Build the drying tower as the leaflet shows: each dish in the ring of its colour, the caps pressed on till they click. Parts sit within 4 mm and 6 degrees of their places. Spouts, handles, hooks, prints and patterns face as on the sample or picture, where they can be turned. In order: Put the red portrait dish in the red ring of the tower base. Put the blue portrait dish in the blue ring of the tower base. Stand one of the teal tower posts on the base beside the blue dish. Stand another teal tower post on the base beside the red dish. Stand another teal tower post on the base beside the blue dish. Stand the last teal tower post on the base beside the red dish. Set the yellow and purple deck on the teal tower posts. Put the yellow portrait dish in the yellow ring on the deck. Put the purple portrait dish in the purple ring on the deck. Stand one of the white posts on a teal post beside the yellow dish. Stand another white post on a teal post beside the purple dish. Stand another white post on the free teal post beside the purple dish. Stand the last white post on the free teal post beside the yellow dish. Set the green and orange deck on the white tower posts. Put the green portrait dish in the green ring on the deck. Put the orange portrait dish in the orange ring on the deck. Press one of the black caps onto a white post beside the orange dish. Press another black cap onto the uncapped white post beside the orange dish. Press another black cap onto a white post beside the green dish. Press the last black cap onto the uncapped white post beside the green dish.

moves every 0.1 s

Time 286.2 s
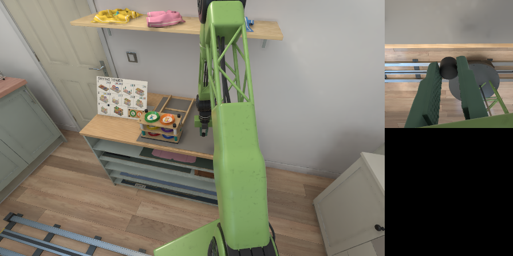C544 R519694429500600500600500501021e523521399

R480459506499504500500
R474474508500506500500
R468488510500507500500
R459497513500508500500
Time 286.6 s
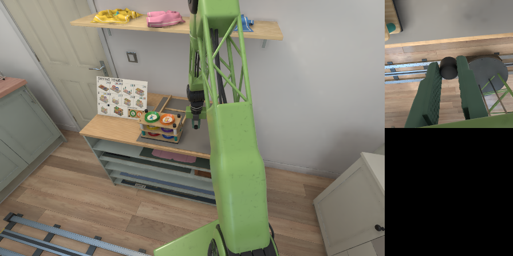C544 R507684433500600499600500492021e516513390

R453499514500510501500
R450500515500511501500
R450500516500511500500
R449500515501511500500
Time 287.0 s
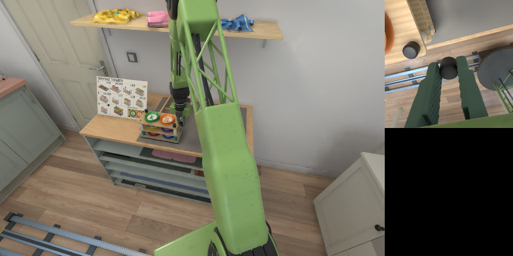C544 R484683440500600499597500475021e502517390

R449500515501511501500
R449500516500510501500
R449500516500510500500
R449499515501511500500
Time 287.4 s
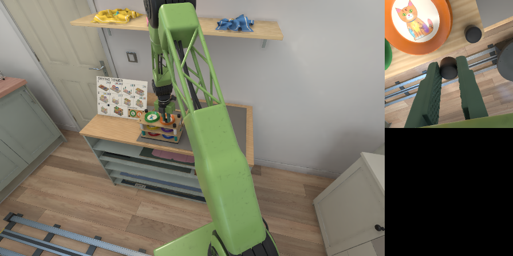C544 R462683447500600500591500459021e488522390

R450499515501511501500
R450500515500511501500
R449500515500511500500
R449500515500511500500
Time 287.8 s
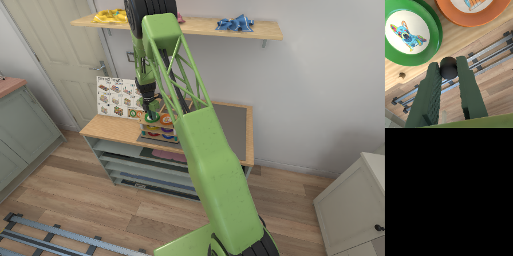C544 R442683452500600500584500446021e474528390

R451500516500510501500
R456503514500509501500
R462506512501508500500
R475508507501506500500
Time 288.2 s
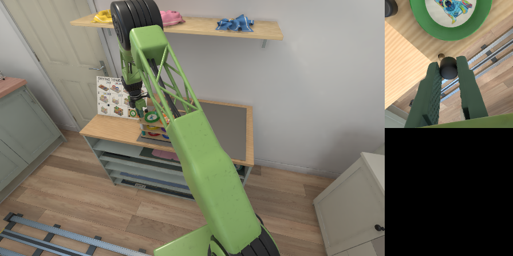C544 R421685459500600500575500434021e463537391

R488508504
R496505502
hold
hold
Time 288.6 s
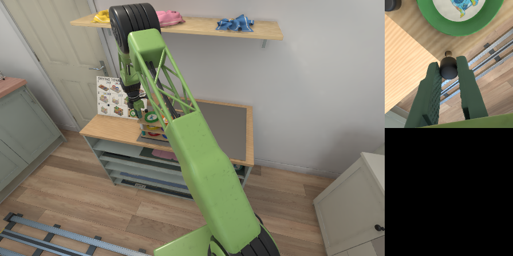C544 R419687460500600500574500433021e461539392

hold
R500505500
R500510500
R500512500
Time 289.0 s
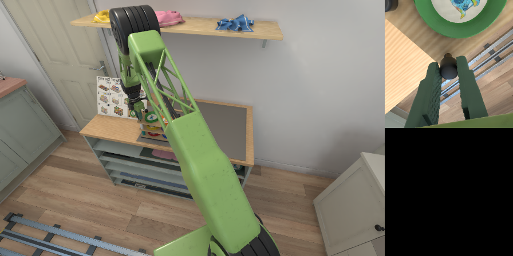C544 R419690460500600500574500433021e460541393

R500511500
R500509500
R500508500
hold
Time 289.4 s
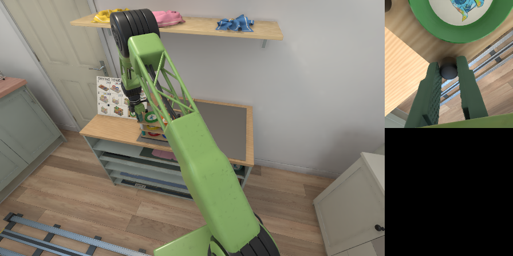C544 R419693460500600500574500433021e459543394

R500501500
hold
hold
R500503500
R500506500
